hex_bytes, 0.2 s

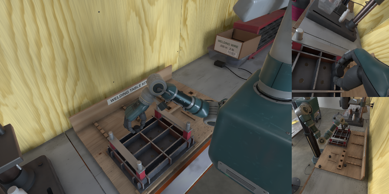R -77 586 525, -1 100 1, -93 -1 -36, 22, tips 15 26 124, 24 63 126, 7 63 125, -10 43 55, -22 42 50. Base. Camera 749, -4 62 79, 100 6 0

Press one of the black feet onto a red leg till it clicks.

A268B975B80E80F79BED5800800800800800800800800800800800800800800800800800800
